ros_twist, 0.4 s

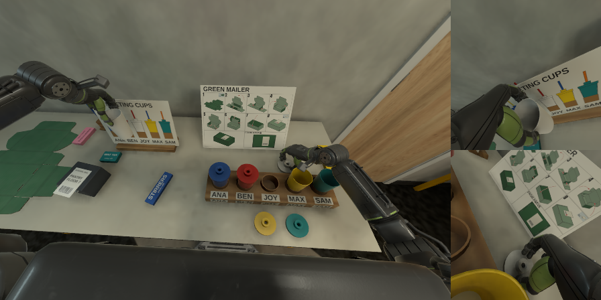R 472 -267 30, 0 0 -100, 87 50 0, 43, tips 15 18 124, 24 76 125, 6 75 125, -10 40 66, -22 39 59. L 517 458 245, -1 -1 -100, -95 -30 1, 65, tips 16 -7 124, 24 -86 126, 6 -87 125, -10 -43 56, -22 -42 51. Base. Head 3 54. Camera 96 5 632, 59 3 -81, 5 -100 0

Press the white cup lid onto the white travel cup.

right_twist: {linear: {x: 0.000, y: -0.001, z: -0.012}, angular: {x: 0.00, y: 0.00, z: 0.00}}
right_gripper: {position: 0.035}
right_thumb: {thumb_x: 0.000, thumb_y: 0.017, thumb_z: 0.000}
right_index: {index_x: -0.002, index_y: -0.013, index_z: 0.000}
right_middle: {middle_x: 0.000, middle_y: -0.013, middle_z: 0.000}
right_ring: {ring_x: 0.000, ring_y: 0.000, ring_z: 0.000}
right_little: {little_x: 0.000, little_y: 0.000, little_z: 0.000}
left_twist: {linear: {x: 0.000, y: 0.000, z: 0.000}, angular: {x: 0.00, y: 0.00, z: 0.00}}
left_gripper: {position: 0.050}
left_thumb: {thumb_x: 0.000, thumb_y: 0.000, thumb_z: 0.000}
left_index: {index_x: 0.000, index_y: 0.000, index_z: 0.000}
left_middle: {middle_x: 0.000, middle_y: 0.000, middle_z: 0.000}
left_ring: {ring_x: 0.000, ring_y: 0.000, ring_z: 0.000}
left_little: {little_x: 0.000, little_y: 0.000, little_z: 0.000}
cmd_vel: {linear: {x: 0.000, y: 0.000}, angular: {z: 0.000}}
head: {pan: 0.00, tilt: 0.00}
